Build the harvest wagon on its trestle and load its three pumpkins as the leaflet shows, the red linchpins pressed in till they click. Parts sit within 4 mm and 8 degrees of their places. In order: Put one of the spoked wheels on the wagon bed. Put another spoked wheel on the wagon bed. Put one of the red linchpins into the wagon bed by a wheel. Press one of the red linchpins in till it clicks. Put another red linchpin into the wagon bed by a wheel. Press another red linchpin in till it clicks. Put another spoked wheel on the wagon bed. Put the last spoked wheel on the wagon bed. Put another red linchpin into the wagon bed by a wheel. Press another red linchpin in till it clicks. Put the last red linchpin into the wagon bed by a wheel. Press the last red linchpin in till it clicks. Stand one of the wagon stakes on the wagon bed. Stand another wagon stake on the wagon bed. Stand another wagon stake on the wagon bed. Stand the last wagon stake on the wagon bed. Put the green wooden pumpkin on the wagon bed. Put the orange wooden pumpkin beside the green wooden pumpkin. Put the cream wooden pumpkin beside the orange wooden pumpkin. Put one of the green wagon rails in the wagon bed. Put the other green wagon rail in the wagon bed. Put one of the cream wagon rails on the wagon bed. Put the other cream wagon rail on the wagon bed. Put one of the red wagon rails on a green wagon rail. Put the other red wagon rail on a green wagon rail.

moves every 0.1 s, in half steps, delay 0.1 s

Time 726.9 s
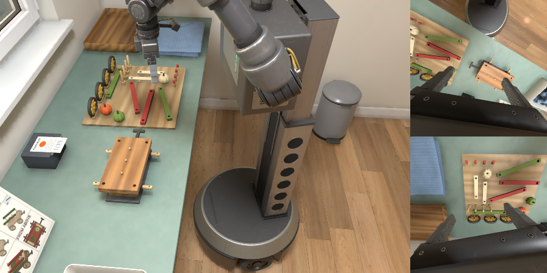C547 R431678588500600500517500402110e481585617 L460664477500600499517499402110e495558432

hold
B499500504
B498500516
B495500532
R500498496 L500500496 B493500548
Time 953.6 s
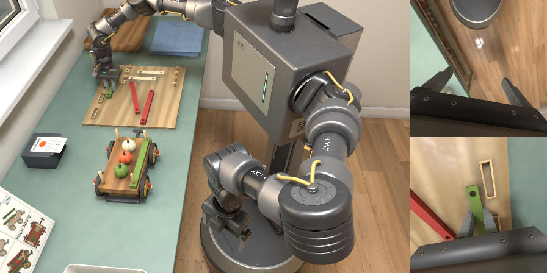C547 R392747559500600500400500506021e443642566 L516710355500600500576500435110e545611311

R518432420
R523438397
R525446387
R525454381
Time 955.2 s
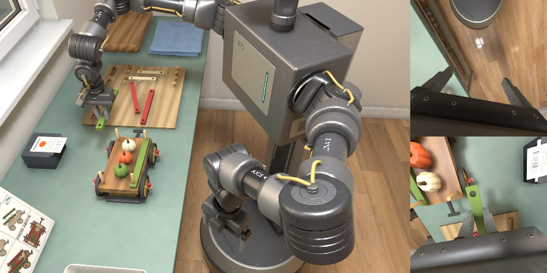C547 R410712469500600500400500507021e428620523 L516710355500600500576500435110e545611311

R525476377e509476384
R525478375e515486384
R527482377e521494386
R525492387
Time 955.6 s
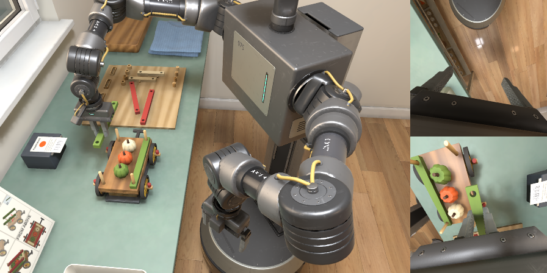C547 R415707444500600500400500508021e430616499 L516710355500600500576500435110e545611311

R520502404
R512516438
R505526470
R502522492
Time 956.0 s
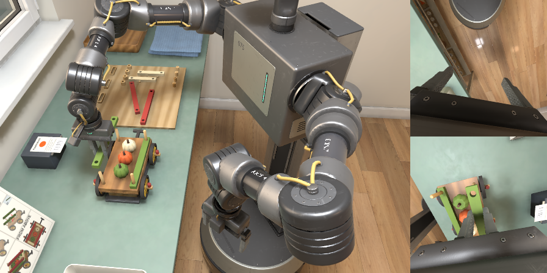C547 R419708424500600501400500508021e434618480 L516710355500600500576500435110e545611311

hold
hold
hold
hold
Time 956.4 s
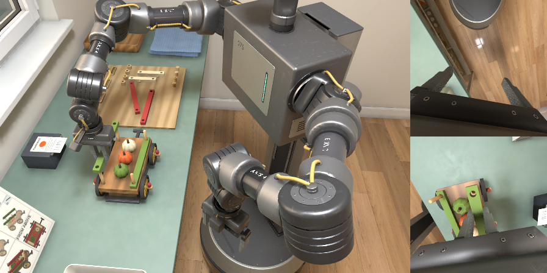C547 R419710423500600500400500508021e435620479 L516710355500600500576500435110e545611311

hold
hold
R500500504
hold
hold
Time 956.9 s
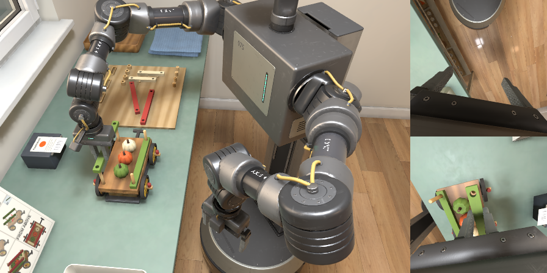C547 R419710423500600500400500508021e435620479 L516710355500600500576500435110e545611311

hold
R500510500
R500520500
R500524500
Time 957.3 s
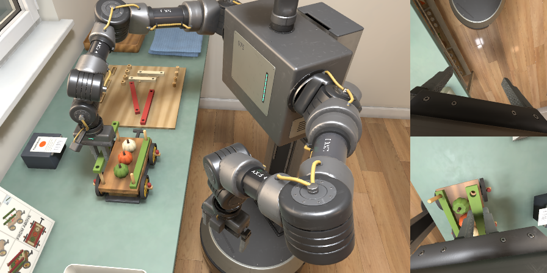C547 R419712424500600500400500508021e434620479 L516710355500600500576500435110e545611311

R500520500498500502500
hold
hold
R500500500
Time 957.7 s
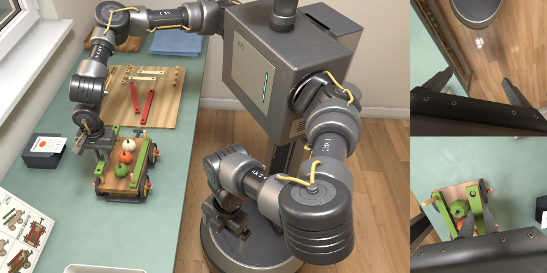C547 R419715424500600499400500508021e434623479 L516710355500600500576500435110e545611311

hold
hold
hold
R502516502
R502536502
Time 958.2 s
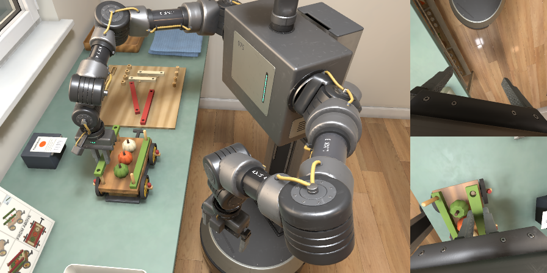C547 R419715423500600499400500508021e434623479 L516710355500600500576500435110e545611311

R500548500
R498546500
R500544500
R500538500
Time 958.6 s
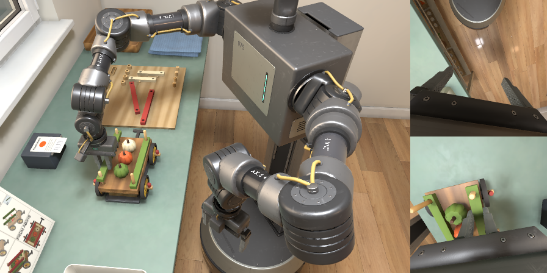C547 R419724424500600499400500508021e434629478 L516710355500600500576500435110e545611311

R500524500
R500508500
hold
hold
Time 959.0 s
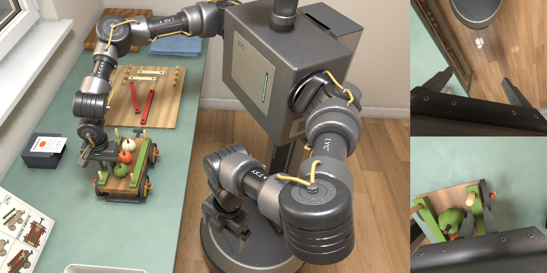C547 R419729424500600500400500508021e434632477 L516710355500600500576500435110e545611311

hold
hold
R500500500500500500510
R500500500500500500504
R500488500
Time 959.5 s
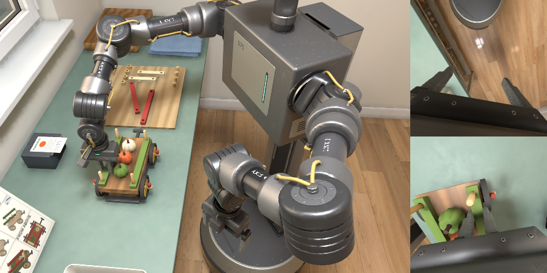C547 R419729424500600500400500508021e434632477 L516710355500600500576500435110e545611311

R500466502
R494448518500506500500
R483444548500514500500
R472456581500524498500
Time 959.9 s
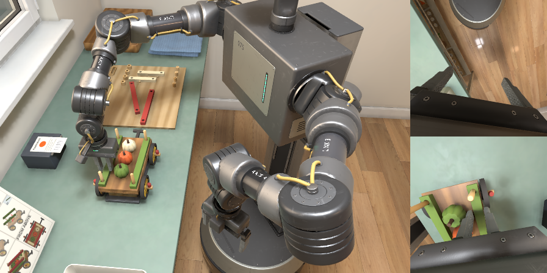C547 R419723425499600500400499509025e433628479 L516710355500600500576500435110e545611311

R461470605500532498500
R457484619500536500500
R455494621500538500500
R457500623500538498500e491494608
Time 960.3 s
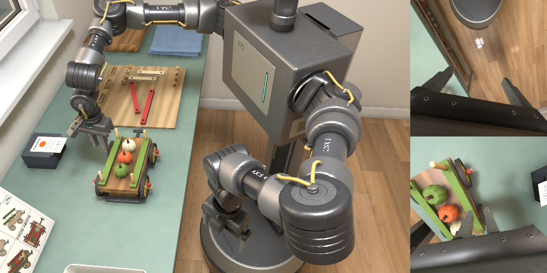C547 R412716444499600499404500529025e429624498 L516710355500600500576500435110e545611310

R457504621500538498500
R457506621502538500500
R459506613502536500500
R466508595502530500500
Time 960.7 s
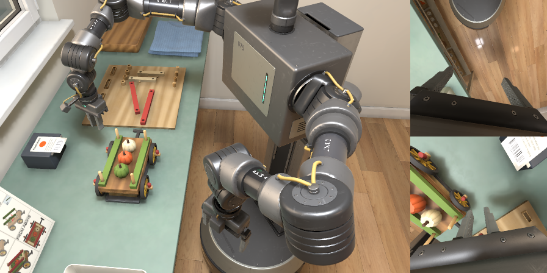C547 R403717469500600500416500554025e428624520 L516710355500600500576500435110e545611311

R474506571500522500500
R485504542500514500500
R494500518
R500500504
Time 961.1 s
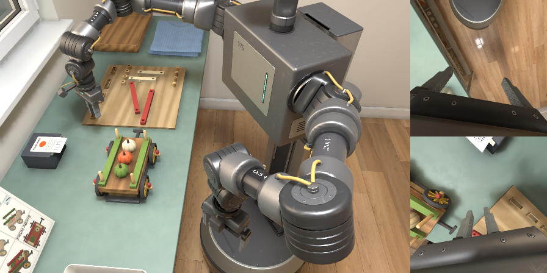C547 R398718485500600499426501567025e429625531 L516710356500600500576500435110e545611311

hold
hold
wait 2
R500500498
hold
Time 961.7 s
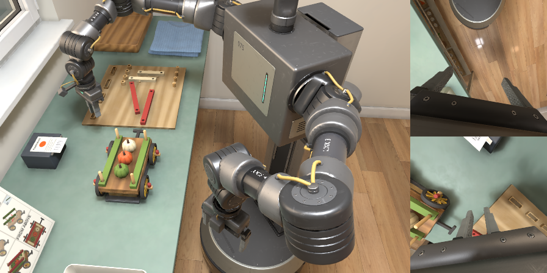C547 R398718485500600500427500568025e429625532 L516710355500600500576500435110e545611311

hold
hold
B500500499
B500500489
B500500472
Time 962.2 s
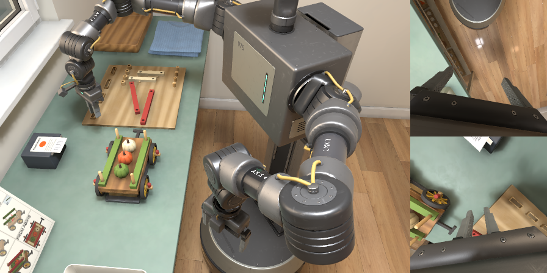C547 R398718485500600500427500568025e429625532 L516710355500600500576500435110e545611311

R500500504 L498500502 B500500455
B500500448
B500500452
B500500465
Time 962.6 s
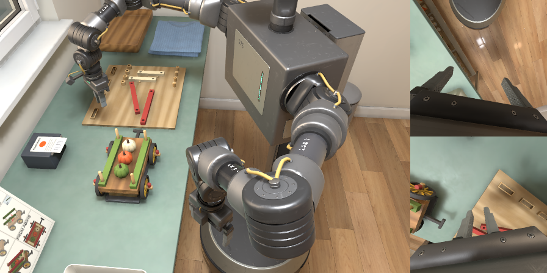C547 R401718503500600500434500575025e438625546 L504710361500600500568500427110e528611314

hold
R502496492 L504500494
hold
hold
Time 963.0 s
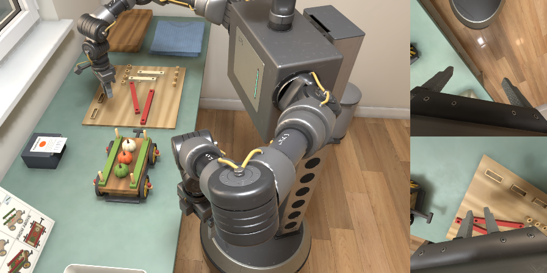C547 R404718514500600500439500579025e443625554 L498710366500600500564500423110e519611317

hold
R502502506500502500509
R511502524500508500500
R523504549500516500500
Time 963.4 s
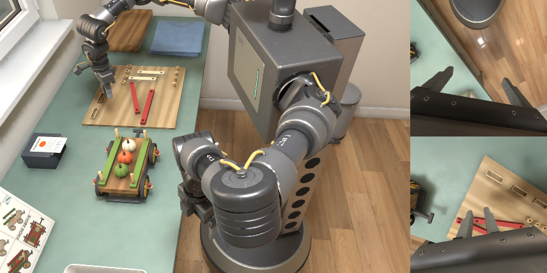C547 R404718513500600500439500580025e443625554 L499710366500600500564500423110e519611316

R538506581500524500500
R547510605500532500500
R555512619500536500500
R557514621500538500500
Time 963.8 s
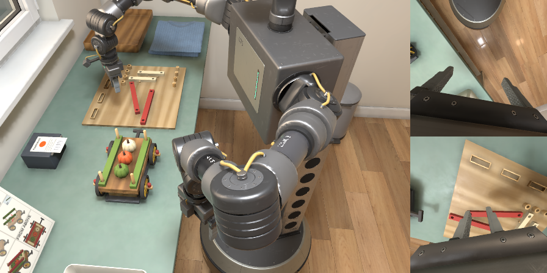C547 R411719528500600500453500588034e450627568 L499710365500600500564500423110e520611316

R557516621500538500500
R557518621500538500500
R557522621500538500500
R555524619500536498500
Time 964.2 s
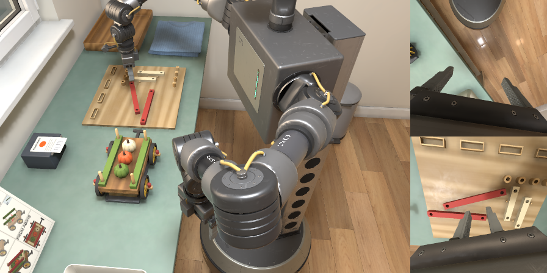C547 R422723553499600500478500598034e466631589 L499710365500600500564500423110e520611316

R549530609500534498500
R542534591500528500500
R529538559502518500500
R515538530502510500500
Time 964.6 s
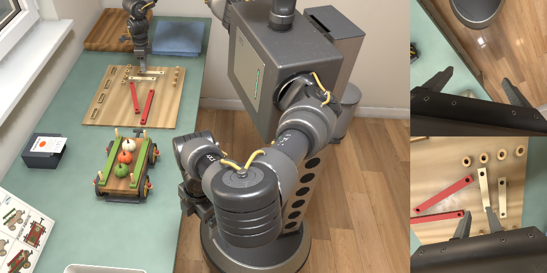C547 R433729575500600499502501600034e482635601 L499710366500600500564500423110e520611316

R502524508
hold
hold
R502500500
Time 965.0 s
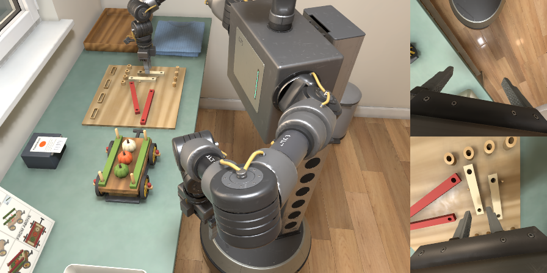C547 R434734579500600500507500600034e483637602 L499710365500600500564500423110e519611316

hold
R500510500
R500526498500498500500e488500496
R502542498
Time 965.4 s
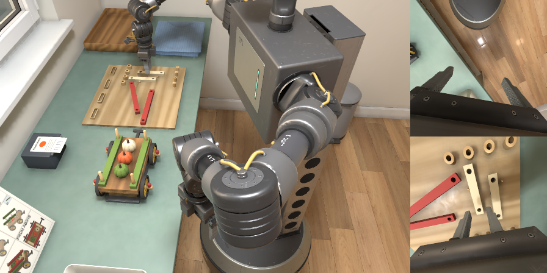C547 R435735579500600500506500600034e483637602 L499710365500600500564500423110e519611316

R502548498
R502550498
R500544500
R500532500
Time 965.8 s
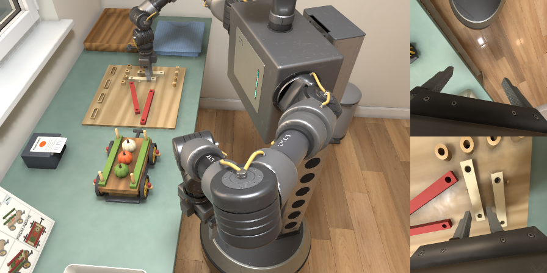C547 R435744578500600500506500600034e480639600 L499710365500600500564500423110e519611316

R500514500
hold
hold
R500500500500500500466
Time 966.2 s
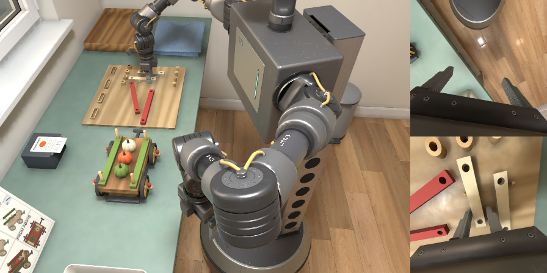C547 R435748578500600500506500600034e478640599 L499710365500600500564500423110e519611316

R500500500
hold
hold
hold
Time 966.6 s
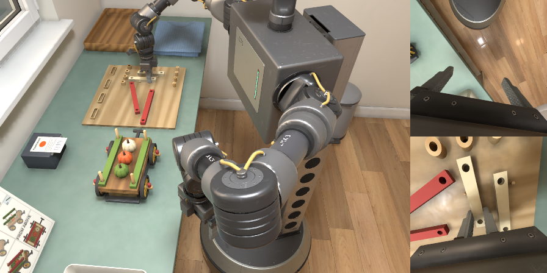C547 R435748578500600500506500600021e478640599 L499710365500600500564500423110e519611316

hold
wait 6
R500474496
R500448486
R503428456
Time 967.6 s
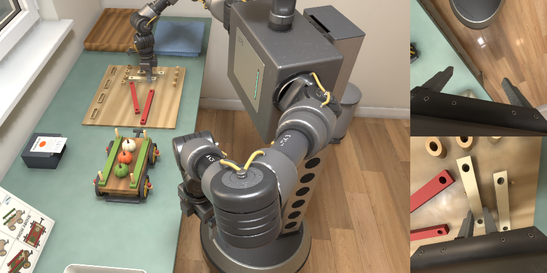C547 R435747578500600500506500600021e479640599 L499710365500600500564500423110e519611316

R504424424
R503426398
R505438384
R505448378
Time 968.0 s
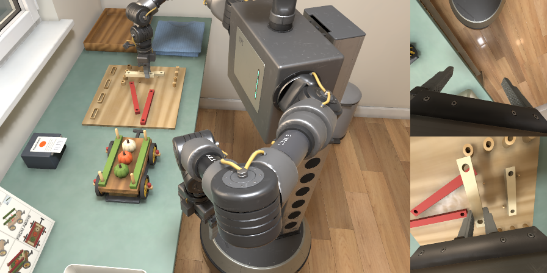C547 R435732565499600500506500600021e478636599 L499710365500600500564500423110e519611316

R505456374
R505460372
R505462370498500500500e424460420
R505466370e424456408
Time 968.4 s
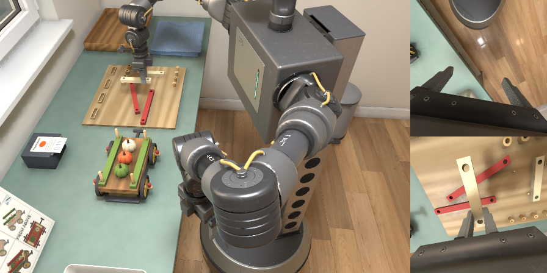C547 R436722540500600500506500600021e465632588 L499710365500600500564500423110e519611316

R505468372e428462400
R507472370e433468390
R507472372e441458382
R505474372e449460379
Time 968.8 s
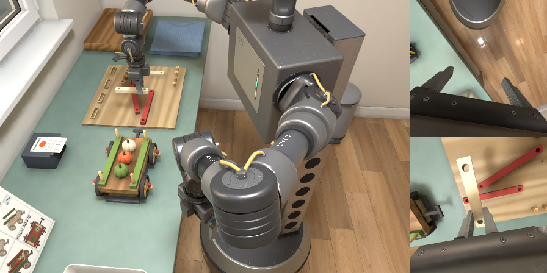C547 R437716513499600500506500600021e450624568 L499710365500600500564500423110e519611316

R505474370e459468379
R505474370498502500500
R505476370
R505476370
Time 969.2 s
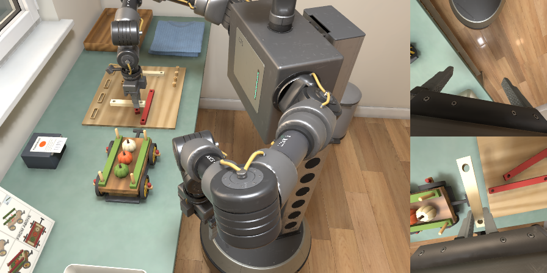C547 R438710487500600500506500600021e441617543 L499710365500600500564500423110e520611316

R507480370e491484374
R505480370500500500500e505468368
R505482368e515468366
R505484370
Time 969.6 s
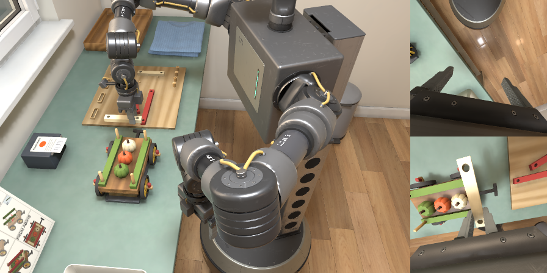C547 R439706460500600500507500600021e439613516 L499710365500600500564500423110e519611316

R505486370
R505490370
R505496372
R507508378
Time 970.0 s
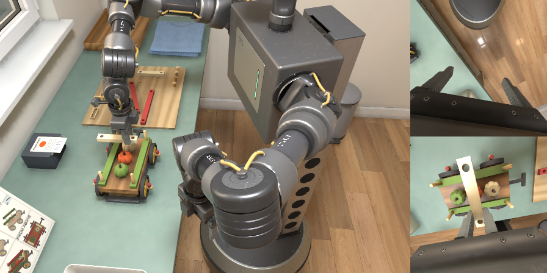C547 R440703433500600500507500600021e444612490 L499710365500600500564500423110e519611316

R505522394
R502534430
R499540466
R498528494
